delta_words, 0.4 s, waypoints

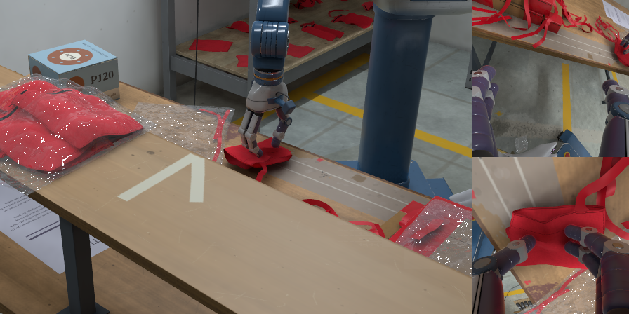R 76 792 1446, 0 100 0, -80 0 -60, 35, tips 0 -27 146, 12 25 147, -12 25 147. L 593 687 1423, -66 57 -49, -73 -33 60, 126, tips 0 75 145, 12 -74 147, -12 -74 147. Camera 1598, 1 49 87, 100 -2 0

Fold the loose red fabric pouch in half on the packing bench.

R right 4 down 28 near 5 tipaway 0 open 1t500500500i500500500m500500500 L right 0 tipaway 0
